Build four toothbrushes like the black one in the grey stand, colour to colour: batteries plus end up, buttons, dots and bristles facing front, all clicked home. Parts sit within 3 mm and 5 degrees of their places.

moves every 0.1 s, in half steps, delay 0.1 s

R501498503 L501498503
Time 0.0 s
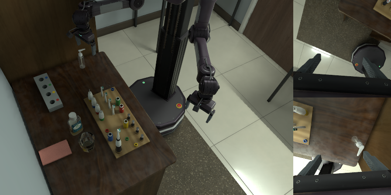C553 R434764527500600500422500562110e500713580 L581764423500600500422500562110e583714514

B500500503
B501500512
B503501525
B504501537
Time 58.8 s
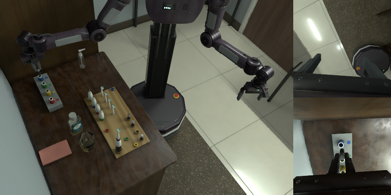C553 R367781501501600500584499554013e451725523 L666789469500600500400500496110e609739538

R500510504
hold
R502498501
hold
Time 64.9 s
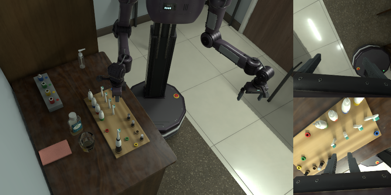C553 R485783454500600501494499600028e485739542 L667789468500600500400500496110e610740538

R557542449498484499500
R536548469498488499500
R517540485
R504526495498496499500
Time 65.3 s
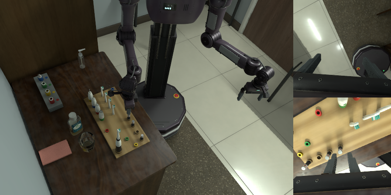C553 R498792443500600501482499598028e491739531 L667789468500600500400500496110e609740538

R500512500
R499504502
hold
hold
hold
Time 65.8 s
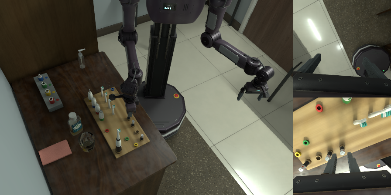C553 R499795442500600500480500598028e493739531 L667789468500600500400500496110e609740538

hold
R495500502
hold
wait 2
R497506501
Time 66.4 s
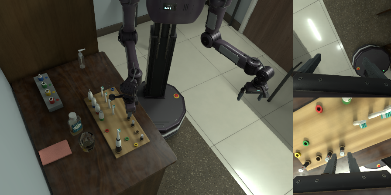C553 R498796442500600500480500598028e493739531 L667789468500600500400500496110e609740538

R497514501
R499518502
R499518502
R499514502
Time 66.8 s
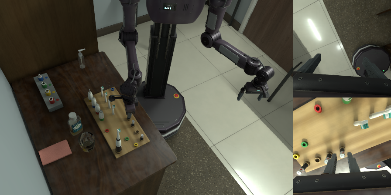C553 R498798442500600500480500598028e494739531 L667789468500600500400500496110e609740538

R499508502500500500472
hold
hold
hold
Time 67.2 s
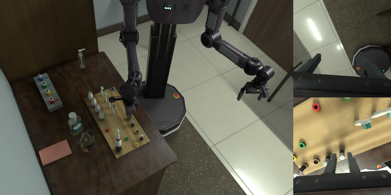C553 R498801442500600500480500598028e495739531 L667789468500600500400500496110e609740538

hold
R497500501
R497498501
R499486502
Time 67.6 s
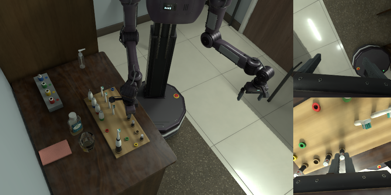C553 R498801442500600500480500598012e495739531 L667789468500600500400500496110e609740538

R499466502500502500500
R497440501500506500500
R493420506500510500500
R477418521500516500500
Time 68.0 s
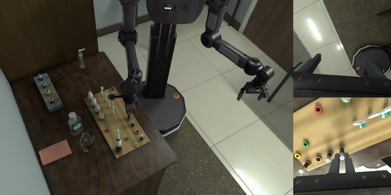C553 R498793442500600500482500598012e492739531 L667789468500600500400500496110e609740538

R457428539500520500500
R432446557500526500500
R413464573502532501500
R403480582503534499500
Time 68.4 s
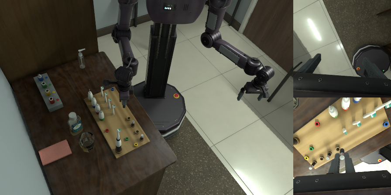C553 R489778449500600499497501600012e483739536 L667789468500600500400500496110e609740538

R400490583500536500500
R399498580500540500500
R396502577502542501500
R392502571502544501500
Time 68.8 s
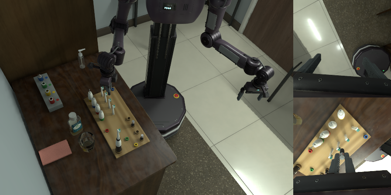C553 R468775467501600499525501597013e481738551 L667789469500600500400500496110e609740538

R388502565501544503500
R383504557502544501500
R379504549502544501500
R376504541502544501500
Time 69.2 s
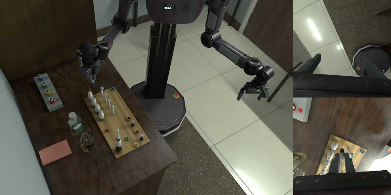C553 R444775480501600500555500584013e483737555 L667789469500600500400500496110e610740538

R375504534501542503500
R372504524501542503500
R370502517499540502500
R373502512500538500500
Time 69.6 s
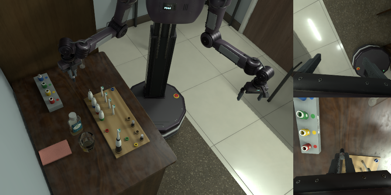C553 R417776487500600500579500562013e476738545 L667789468500600500400500496110e610740538

R373504510500534500500
R379506508501530503500
R389512508501526503500
R413522507499520502500
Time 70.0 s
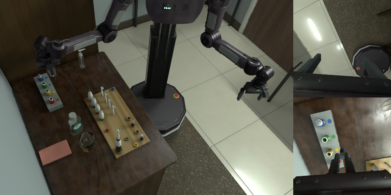C553 R389777488501600500592499540013e463733530 L667789468500600500400500496110e609740538

R439530506499514502500
R468528505
R488522502499504502500
R499512504
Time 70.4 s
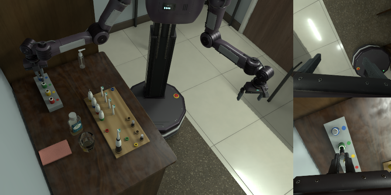C553 R374782488501600500596499529013e455726520 L666789468500600500400500496110e609740538

hold
R502500501
R502500501
hold
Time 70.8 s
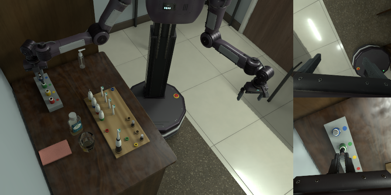C553 R374784489500600500596500528013e455726519 L667789468500600500400500496110e609740538

hold
R505498504
R506496502
hold
